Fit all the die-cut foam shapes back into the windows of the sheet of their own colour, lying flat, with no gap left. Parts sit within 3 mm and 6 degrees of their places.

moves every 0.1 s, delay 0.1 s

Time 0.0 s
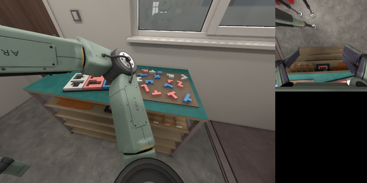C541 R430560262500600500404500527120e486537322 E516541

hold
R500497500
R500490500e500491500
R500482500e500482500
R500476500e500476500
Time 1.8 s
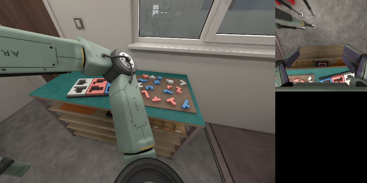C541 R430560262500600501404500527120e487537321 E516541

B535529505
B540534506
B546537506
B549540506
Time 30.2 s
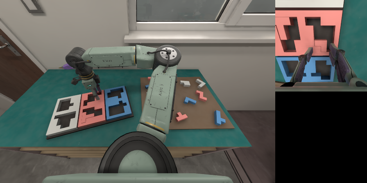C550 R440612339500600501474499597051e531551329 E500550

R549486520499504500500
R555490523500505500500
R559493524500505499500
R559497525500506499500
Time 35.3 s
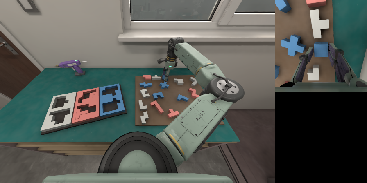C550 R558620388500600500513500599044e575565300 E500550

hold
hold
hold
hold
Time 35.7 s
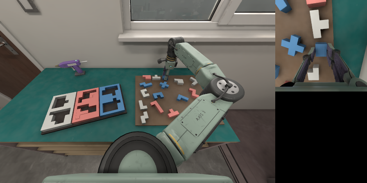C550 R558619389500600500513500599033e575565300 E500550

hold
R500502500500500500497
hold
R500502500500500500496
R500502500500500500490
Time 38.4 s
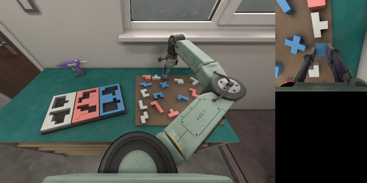C550 R557613388500600501513499599031e574561299 E500550

R474483483499497500500
R462487476499496500500
R454491471500495501500
R448495467500494501500
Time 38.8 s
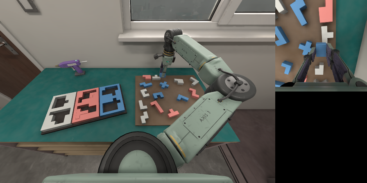C550 R545607380501600500508500600031e576557295 E500550

R445498465500494501500
R443499464499494500500
R443500464499494500500
R442500464499494501500
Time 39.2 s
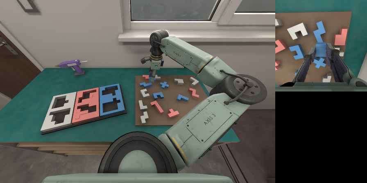C550 R525606368500600501501499600031e577556294 E500550

R443500464499494501500
R442499464499493501500
R443499464499493501500
R442499464499494501500
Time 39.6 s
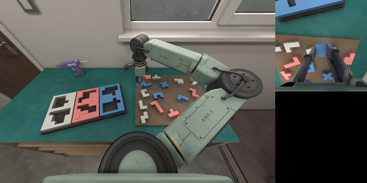C550 R499606352501600501491499600031e571552300 E500550

R442500464500494501500
R444501465500494501500
R445503465499494501500
R447505467499494501500
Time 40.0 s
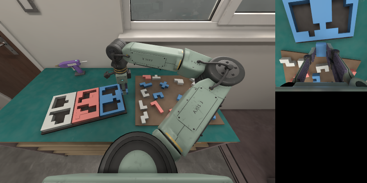C550 R479606339500600501483499599031e564549307 E500550

R453507470499495501500
R461508475500496501500
R471508482500497500500
R481507488
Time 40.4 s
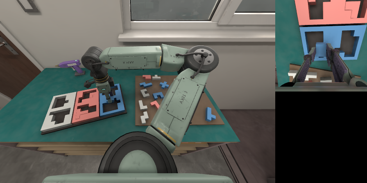C550 R460608327500600501476500597031e550546317 E500550

R489505493499499501500
R495503497
R498501499500499501500
hold
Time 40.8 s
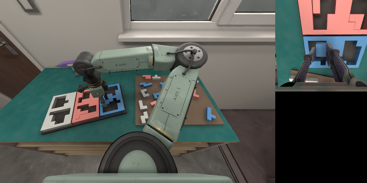C550 R454611323500600500474500597031e545546321 E500550

hold
R501505499
R501509498500500499500
R501511499
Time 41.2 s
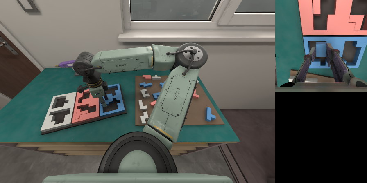C550 R454611323499600500474499596031e545546321 E500550

R500509500
R500509500
R499508500
hold
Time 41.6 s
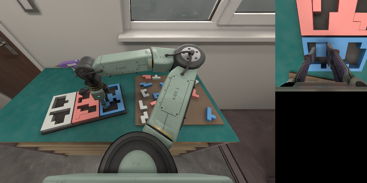C550 R454615323500600500474500596031e544547321 E500550

R499502501
hold
hold
R500500500500500500520
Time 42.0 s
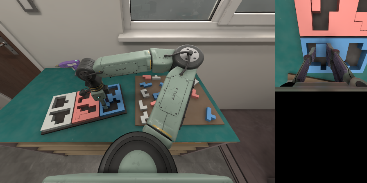C550 R454617323500600500474500596031e544548322 E500550

hold
hold
hold
hold
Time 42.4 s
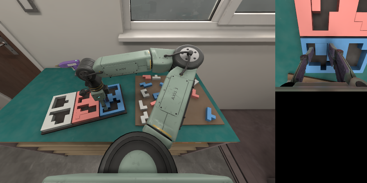C550 R454617323500600500474500596051e544548322 E500550

hold
hold
hold
R503494500
R508487501500501500524
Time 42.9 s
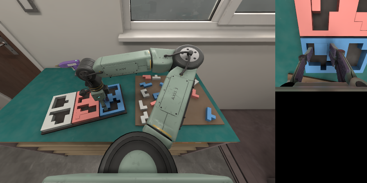C550 R454617323500600500474500596051e544548322 E500550

R518482503500503500500
R529482505500504500500
R542485508500506500500
R553487510500508500500
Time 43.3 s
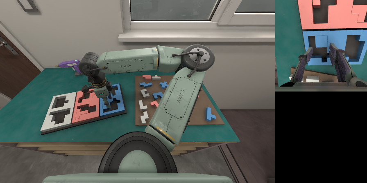C550 R463610324500600501477499597051e555546313 E500550

R561491511500509500500
R563494512500509500500
R565497512499509500500
R565499512499509499500
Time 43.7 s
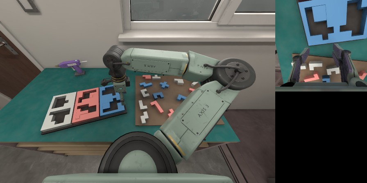C550 R484606328499600501489499599075e571549299 E500550

R565500512500509499500
R566501513500510499500
R566501512500510499500
R565501512500509499500
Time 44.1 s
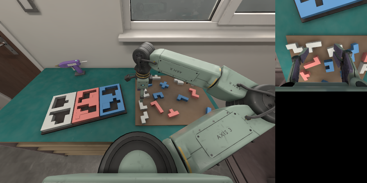C550 R514606334499600500504500600075e586556275 E500550

R565500513500509499500
R566500513500510499500
R565501513500510499500
R566501512500509499500
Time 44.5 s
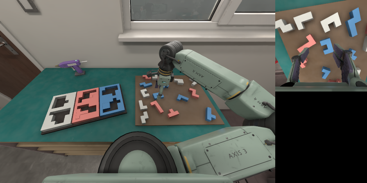C550 R538606338499600500515500599075e589559264 E500550

R567501513500509499500
R565501512500509499500
R566503513500510499500
R565504513501510499500
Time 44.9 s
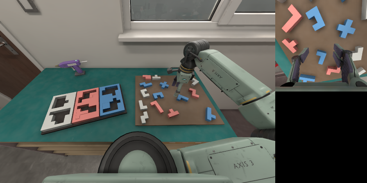C550 R564606342499600500528501596075e590561257 E500550

R561507512501509499500
R554508511500508499500
R542509509500506499500
R533510507500504499500
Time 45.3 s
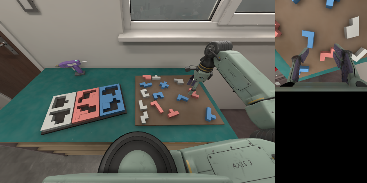C550 R591609347499600499541501591075e591564258 E500550

R521509505501503499500
R513507504
hold
R501501501500500499500
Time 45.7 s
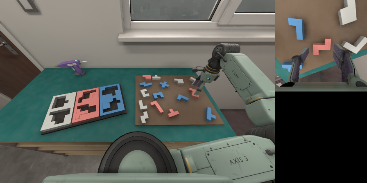C550 R600612349499600500544500590075e591565260 E500550

hold
hold
R500506501
R499512501
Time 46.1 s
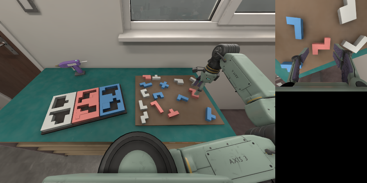C550 R600612349500600500544500590075e591565260 E500550

R499517500500501500500
R499515500
R500512499
R500508500
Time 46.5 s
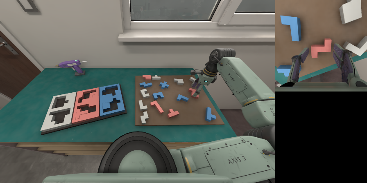C550 R599618349500600500545500589075e591567259 E500550

hold
hold
R500500500
R500500500500500500474
hold
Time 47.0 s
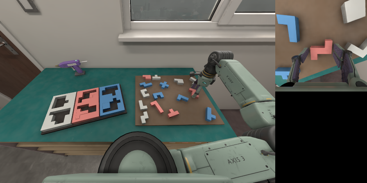C550 R599620349500600500545500589075e591569259 E500550

hold
hold
hold
hold
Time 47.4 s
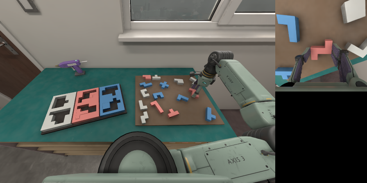C550 R599620349500600500545500589061e591568259 E500550

hold
hold
hold
hold
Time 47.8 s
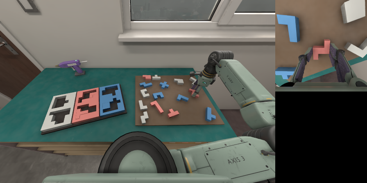C550 R599620349500600500545500589050e591568259 E500550

hold
hold
R500493500
R499485500
R496477500
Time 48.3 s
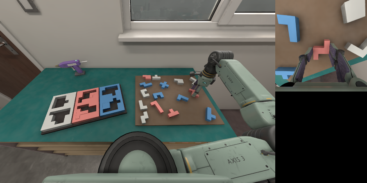C550 R599618349500600500545500589049e591567259 E500550

R491477499500501499500
R481479499500503499500
R469483498500504500500
R456487497500505500500e499494500
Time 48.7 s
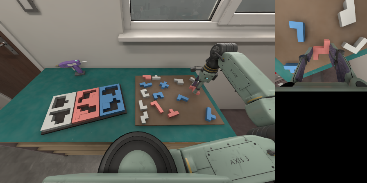C550 R594609349501600500548499588049e590562259 E500550

R447492496499507499500e499495502
R440496496499508499500
R437499496499508500500
R435500496499508500500
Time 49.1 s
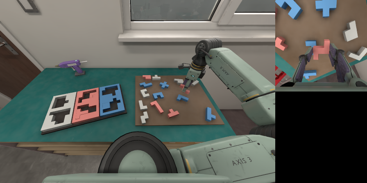C550 R572606347503600500556499583049e590560261 E500550

R435500496499508500500
R433500496499509500500
R435500497499509500500
R435500496499508500500
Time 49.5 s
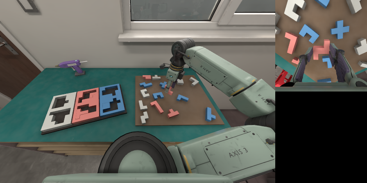C550 R549606346503600499564499577049e588557267 E500550

R435501496499508500500
R435501496499508500500
R435500496498508500500
R435500496499508500500
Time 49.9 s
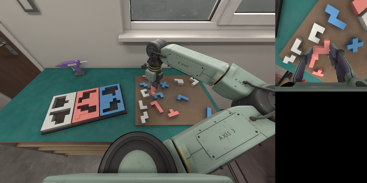C550 R519607344505600497574499568049e579549285 E500550

R435500496499509500500
R435500496499509501500
R436500497499509501500e465506547
R435500496499508500500e462509547
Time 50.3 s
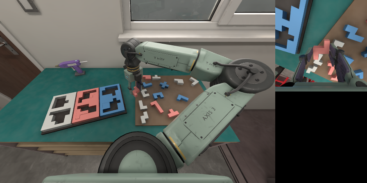C550 R492607342505600495581499558049e566546303 E500550

R435501496499508500500e456502543
R435500496499508500500
R436500496499508500500e449496534
R435500496499509500500e447510535
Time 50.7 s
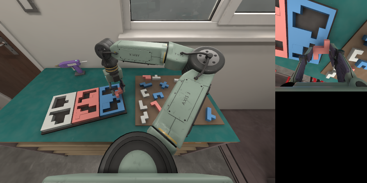C550 R466607341505600493588499548049e546545320 E500550

R435501496499509500500e445511531
R436502496499508500500e444506524
R437503496499508500500
R440505497500508501500
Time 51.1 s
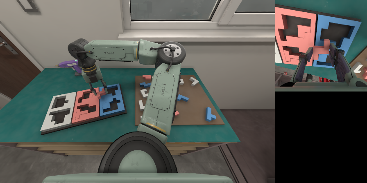C550 R439607339505599490593499537049e522548330 E500550

R448506498500507501500
R458507498500505501500
R467507498500504501500
R479507499500503501500
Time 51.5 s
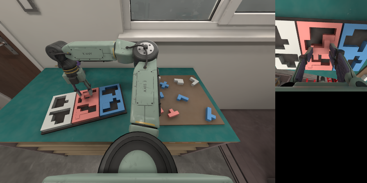C550 R419609338504599489596499529049e505549333 E500550

R488505500
R495503501
hold
hold
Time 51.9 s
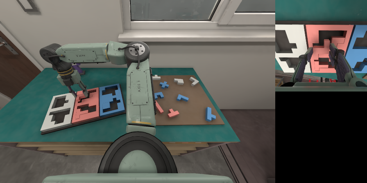C550 R414611338503599489596500527049e502550334 E500550

hold
R500502500500501500500
R500504501
R500507501500501500500
R500507500
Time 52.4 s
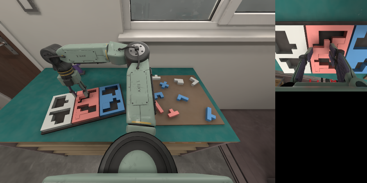C550 R414612338503599489597500526049e502550334 E500550

R499505500
R499502501501500500500
R500502500505500501500
R501504499508500502500
